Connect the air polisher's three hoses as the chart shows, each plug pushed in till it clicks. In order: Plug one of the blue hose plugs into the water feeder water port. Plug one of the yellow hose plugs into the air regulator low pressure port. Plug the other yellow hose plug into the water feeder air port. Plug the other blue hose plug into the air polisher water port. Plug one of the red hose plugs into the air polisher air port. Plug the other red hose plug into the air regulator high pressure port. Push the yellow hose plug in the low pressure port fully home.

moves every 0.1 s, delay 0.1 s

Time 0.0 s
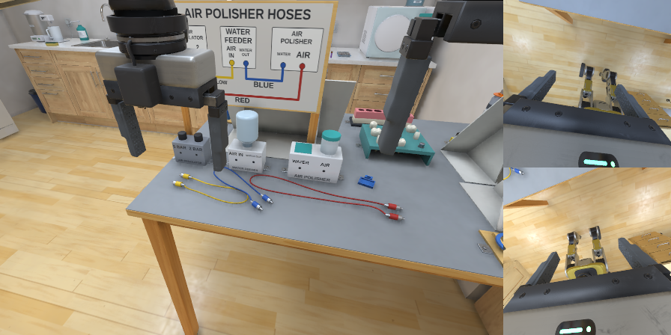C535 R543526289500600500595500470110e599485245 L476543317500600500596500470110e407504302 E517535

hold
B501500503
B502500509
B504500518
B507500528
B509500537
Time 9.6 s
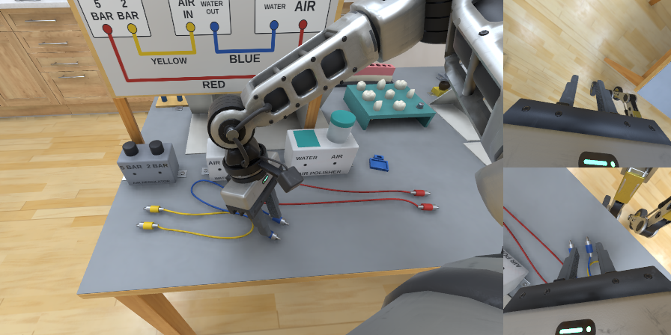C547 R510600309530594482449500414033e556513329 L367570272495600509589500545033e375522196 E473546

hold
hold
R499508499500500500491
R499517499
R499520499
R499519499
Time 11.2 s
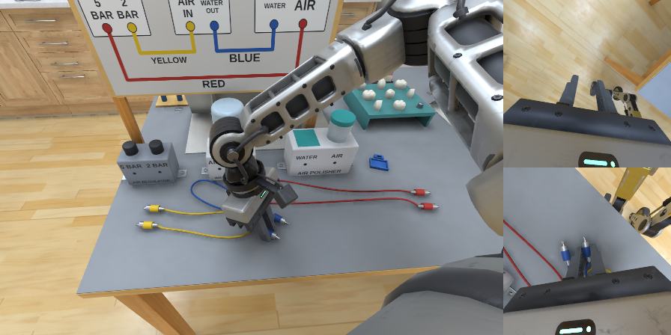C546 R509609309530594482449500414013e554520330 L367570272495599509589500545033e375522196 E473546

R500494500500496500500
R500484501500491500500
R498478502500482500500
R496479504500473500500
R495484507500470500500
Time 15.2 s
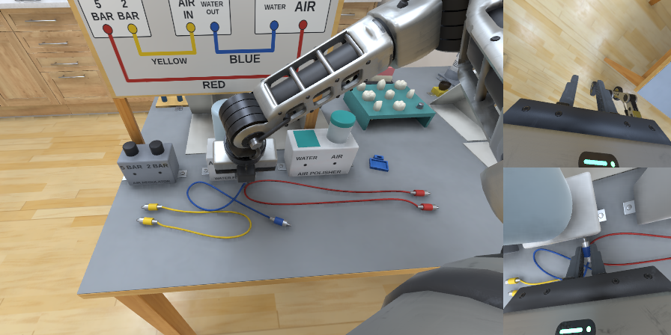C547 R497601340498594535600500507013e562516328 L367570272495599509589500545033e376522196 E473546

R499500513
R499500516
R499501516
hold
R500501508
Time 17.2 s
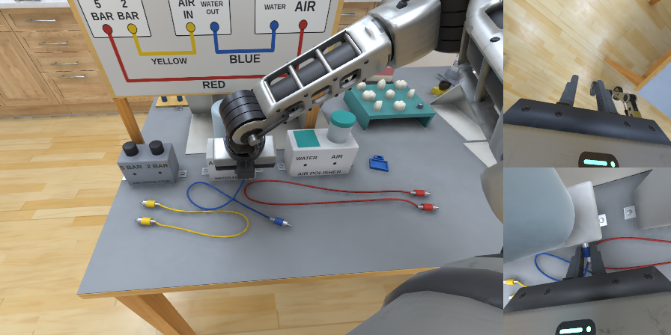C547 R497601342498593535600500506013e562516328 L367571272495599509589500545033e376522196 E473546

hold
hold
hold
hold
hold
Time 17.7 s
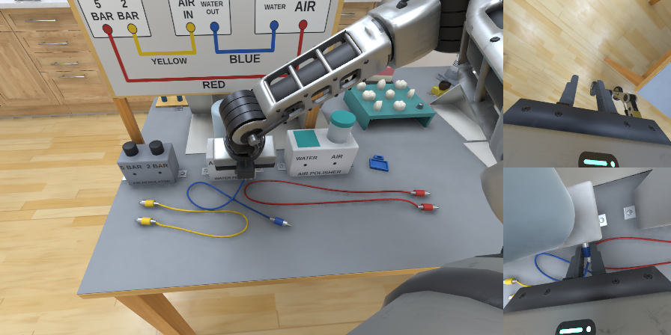C547 R497601342498593535600500506013e562516328 L367571272495599509589500545033e376522195 E473546

hold
R500500499500500500520
hold
hold
hold
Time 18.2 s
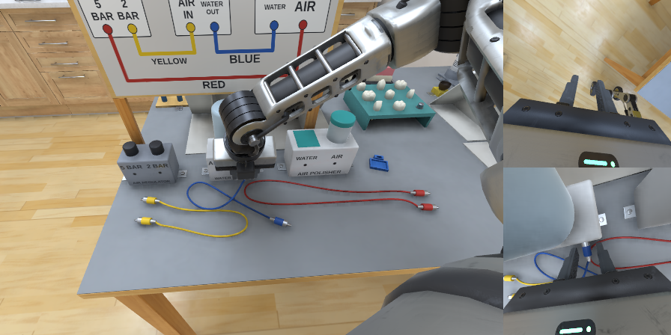C547 R497601342498593535600500506033e562516328 L367570272495599509589500545033e375522196 E473546

R500497499
R499489494
R493482488500497500500
R477481483499488500500
R463486481497480500500e476489500
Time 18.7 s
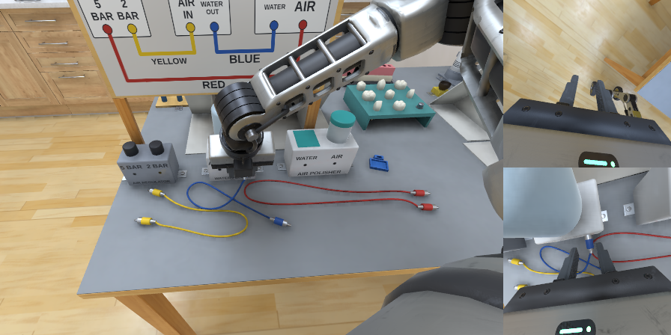C547 R492595337495594535599500515033e560513328 L367570272495599509589500545033e375522196 E473546

R458493484497475499500
R459499488497472499500
R462502489497472499500
R464503490497472499500
R464503491497472498500
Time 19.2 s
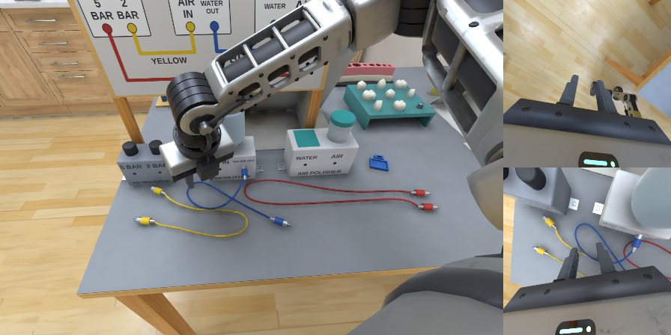C547 R471593330482596523579500561033e546512329 L367570272495599509589500545033e375522196 E473546

R463504491498472498500
R462506490498472498500
R463506490498473498500
R467507492499478498500
R473508493500484498500
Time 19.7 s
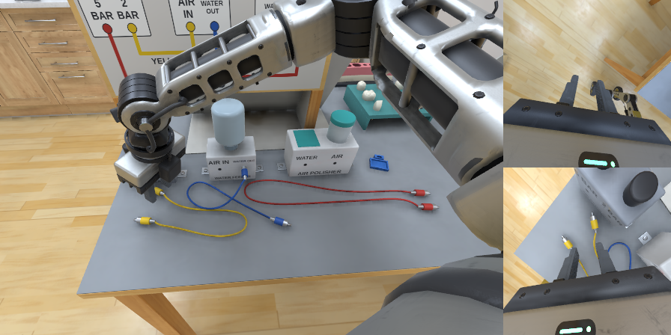C547 R451597325479597509541500591033e530519328 L367570272495599509589500545033e376522196 E473546

R480508494500489499500
R486506496500493500500
R491504498
R495502499500499500500
R497502500500499500500
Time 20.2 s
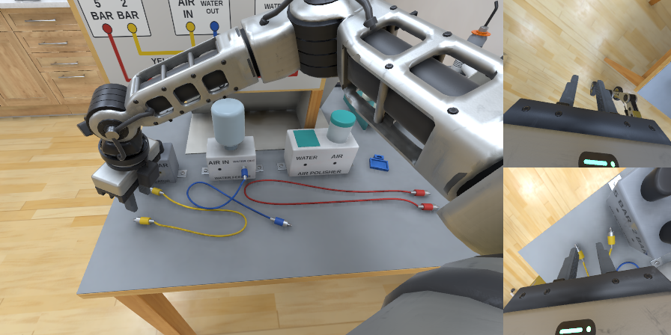C547 R443599323479598506529500596033e523522326 L367570272495599509589500545033e376522196 E473546

hold
R500500500
hold
hold
hold
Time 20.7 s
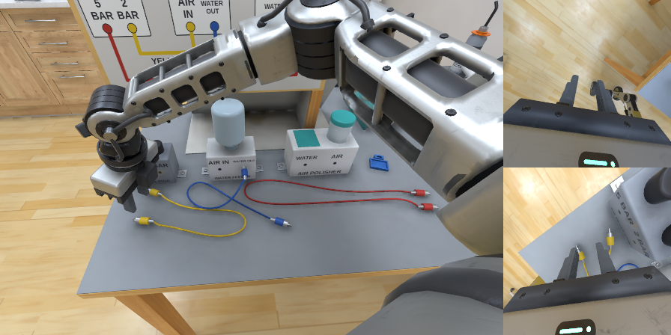C547 R443600323479598506529500596033e522522326 L367570272495599509589500545033e375522196 E473546

hold
hold
hold
hold
hold
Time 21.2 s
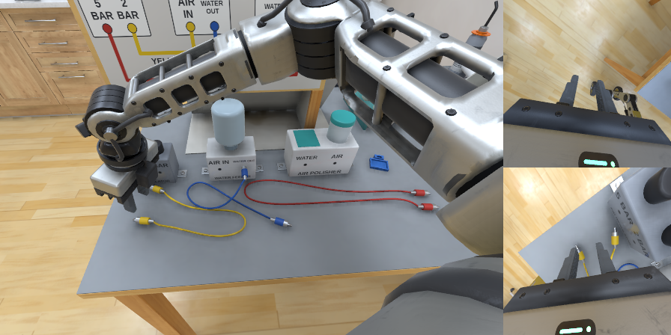C547 R443600323479598506529500596033e522522326 L367570272495599509589500545033e376522196 E473546

hold
R504506492500494500491
R508512484500489500500
R508517485500488500500e501505501
R505519489500490500500
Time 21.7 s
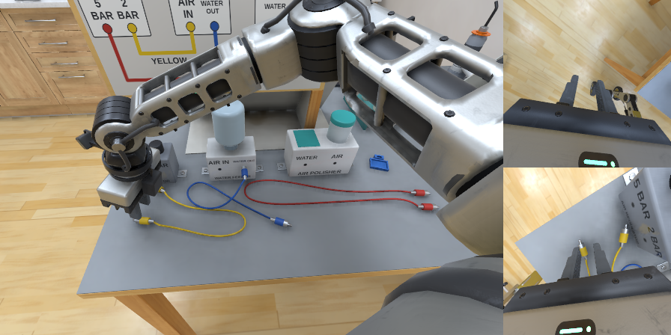C547 R445604318478598504516500599024e523524326 L367570272495599509589500545033e375522196 E473546

R502517494
R501511498500498500500
R500505500
R500502500500500500476
hold
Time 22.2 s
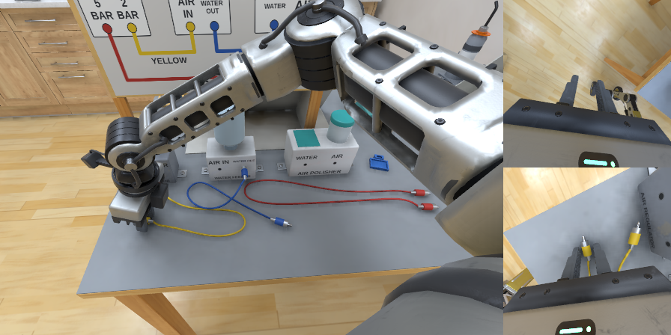C547 R446609317478598502511500599014e523527326 L367570272495599509589500545033e375522196 E473546

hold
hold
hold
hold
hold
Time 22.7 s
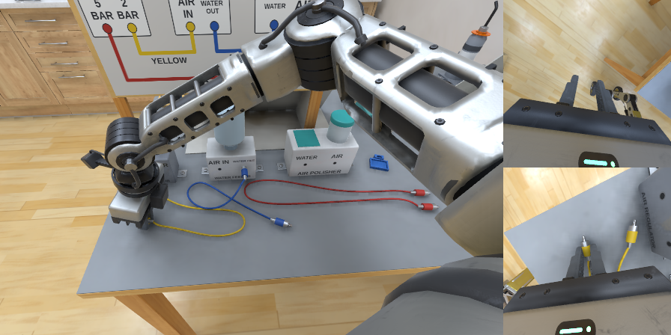C547 R446609317478598502511500599013e523527326 L367570272495599509589500545033e375522196 E473546

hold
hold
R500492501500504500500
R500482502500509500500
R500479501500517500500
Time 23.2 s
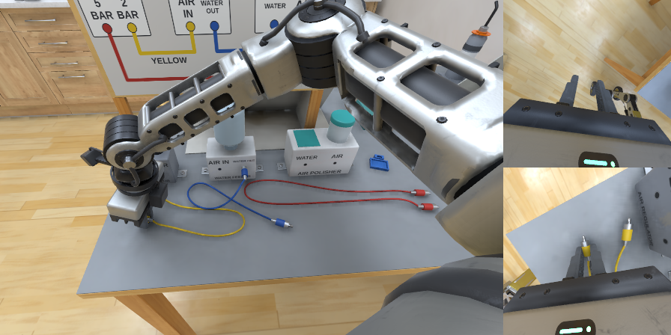C547 R446606317478598504518500598013e524524326 L367570272495600509589500545033e376522196 E473546

R500482501500525500500
R500485503500529500500
R501488504500530500500
R502491506500530500500
R502492508500530500500
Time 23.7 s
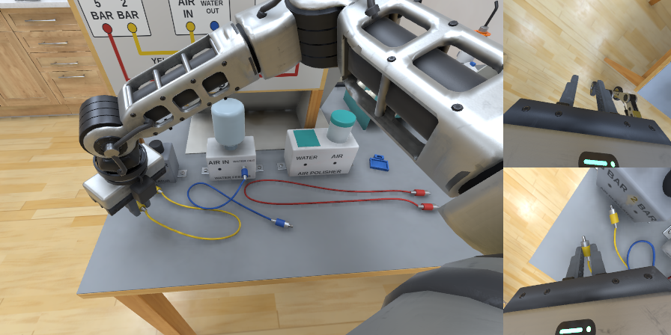C547 R446598319483598514565500576013e521518325 L367570272495599509589500545033e375522196 E473546

R502496510500530500500e491492495
R502499511500530500500
R502502512500529500500
R501504512500529500500
R501505512500525500500
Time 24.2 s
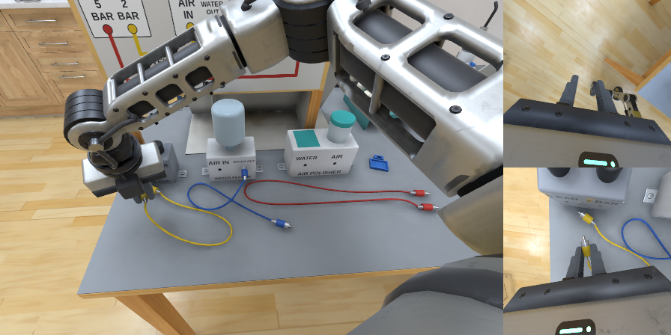C547 R447598325494598521596500529013e517517323 L367570272495599509589500545033e375522196 E473546

R500504510500519500500
R500505509500513500500
R500505508500508500500
R500504507
R499503506
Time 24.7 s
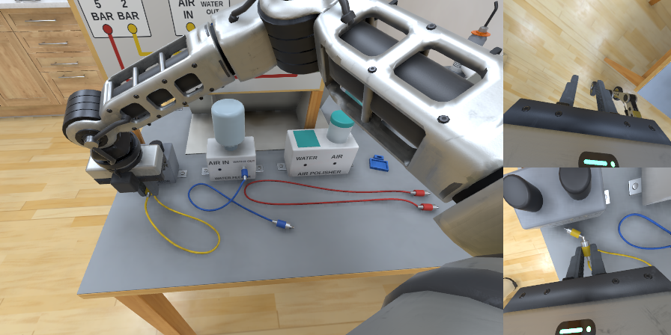C547 R448600330499598522600500506013e515519322 L367571272495599509589500545033e376522196 E473546

R499502504
hold
hold
R500500500500501500500
hold
